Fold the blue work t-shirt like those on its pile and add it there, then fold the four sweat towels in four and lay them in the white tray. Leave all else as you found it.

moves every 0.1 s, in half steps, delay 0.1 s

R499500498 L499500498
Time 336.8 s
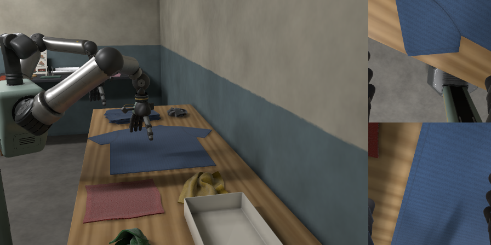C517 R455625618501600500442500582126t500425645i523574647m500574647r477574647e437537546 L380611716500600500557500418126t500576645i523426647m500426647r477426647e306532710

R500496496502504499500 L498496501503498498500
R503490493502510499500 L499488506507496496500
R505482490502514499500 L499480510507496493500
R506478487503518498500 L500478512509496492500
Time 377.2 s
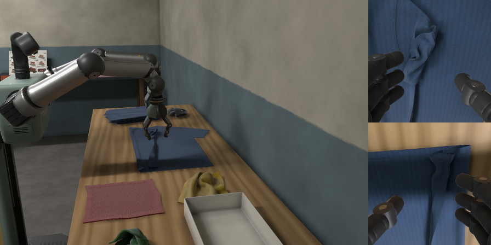C517 R471628620500600500403500477060t500460645i523538647m500538647r477538647e413544574 L457627739500600500597500523059t500539645i523463647m500463647r477462647e382552722

R492500498 L487500499 B504501498
R489498498 L484500498 B506501498
R486500497500498500500 L483500496 B507502498
R483500499 L482500498 B508502498
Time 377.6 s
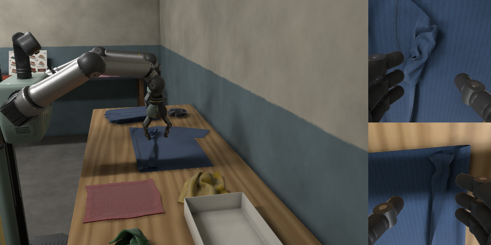C517 R471627620500600500403500478060t500460645i523538647m500538647r477538647e414544572 L457627739500600500597500523059t500539645i523463647m500463647r477462647e382550726

R483500499 L477502498500498500500 B508502497
R482498498500498500500 L475500497 B509502496
R481498496 L473498496500498500500 B510503496
R480500499 L472500497 B511503496
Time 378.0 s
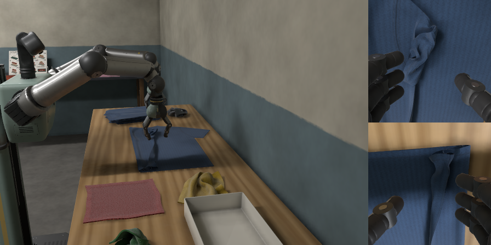C517 R471627620500600500403500477060t500460645i523538647m500538647r477538647e416543570 L457627739500600501597500523059t500539645i523463647m500463647r477462647e382548732

R478502500500498500500 L469502496498498501500 B512503496
R476500499 L469500496 B512503496
R473498496500498500500 L468500495500498500500 B513504495
R472500497 L463500495500498500500 B514504495
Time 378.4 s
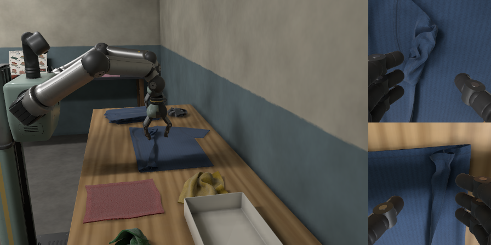C517 R471628620500600500403500477060t500460645i523538647m500538647r477538647e419542568 L457627739500600500597500523059t500539645i523463647m500463647r477462647e382546740

R473500499500498500500 L463500495500498500500 B514504495
R473500499 L463502495 B515504495
R471498495500498500500 L462500496500498500500 B515504494
R471498495 L461498494498496501500 B516504494
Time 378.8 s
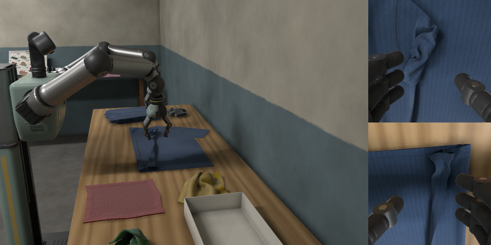C517 R471628620500600499403500478060t500460645i523538647m500538647r477538647e423541565 L457627739500600501597500522059t500539645i523463647m500463647r477462647e383545748

R470500498501498502500 L461500494 B516504494
R470500498501496502500e491492487 L461500494500498500500 B516504494
R469502496 L459500496500498500500 B516504494
R469500496500498500500 L459500496 B516504494
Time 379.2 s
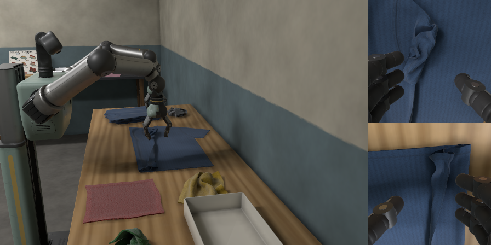C517 R471628620499600500403499477060t500460645i523538647m500538647r477538647e426540563 L457627739500600501597500523059t500539645i523463647m500463647r477462647e386545756

R469500496 L459500496500498500500 B516505494
R469500496500498500500 L459500496500496500500 B516505494
R468498499500496500500 L459500496 B517504495
R470498498 L461500494498498501500 B516504495
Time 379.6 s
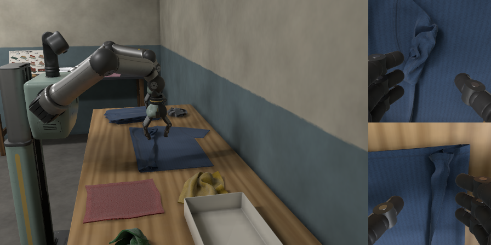C517 R471628620500600500403500477060t500460645i523538647m500538647r477538647e430539560 L457627740500600501597500523059t500539645i523463647m500463647r477462647e388545764

R471500495500498500500 L462500493 B516504494
R471500495 L461500494500498500500 B515504494
R472500497500498500500 L462500496 B515504495
R473500499 L463500495500498500500 B514504495
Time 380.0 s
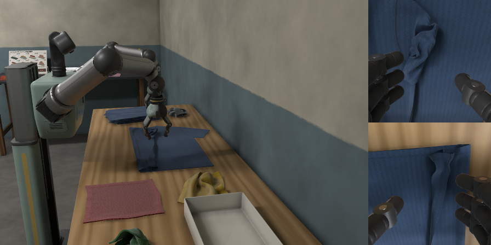C517 R471628620500600500403500478060t500460645i523538647m500538647r477538647e433539558 L457627739500600500597500523059t500539645i523463647m500463647r477462647e391546770

R473500499500498500500 L466498496 B514504495
R476500496500498500500 L466500496498498501500 B513504495
R476500496500498500500 L468500495 B513503495
R477500498500498500500 L469500496500498500500e483498506 B512503495
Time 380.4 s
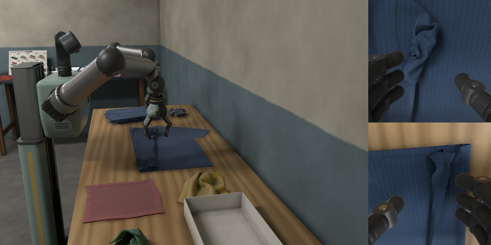C517 R471627620500600500403500478060t500460645i523538647m500538647r477538647e437539557 L457627740500600500597500523059t500539645i523463647m500463647r477462647e393548776

R479500497 L472500497 B511503496
R479500497500498500500 L473500496500498500500 B511503496
R480500499 L475500497 B510502497
R483500496e492494495 L479500497 B509502497
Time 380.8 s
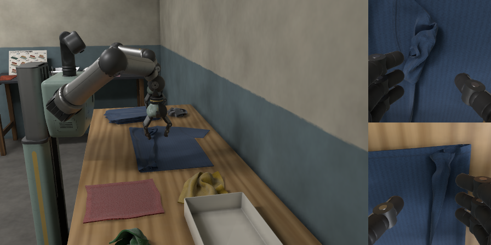C517 R471627620500600500403500477060t500460645i523538647m500538647r477538647e439539555 L457627739500600500597500523059t500539645i523463647m500463647r477462647e396548779

R484500498501498502500 L481500496e489496502 B507502497
R484500498 L482498498500498500500e490492499 B506502497
R487500499 L484498498 B506502498
R490500499 L487500499 B505501499
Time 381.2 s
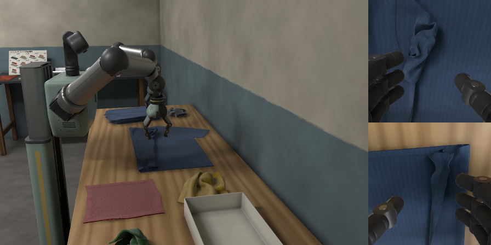C517 R471628620499600500403499477060t500460645i523538647m500538647r477538647e440538555 L457627739500600500597500523059t500539645i523463647m500463647r477462647e397548781

R493500500 L490500499 B504501499
R494500499 L492500498
R494500499 B501501499
hold
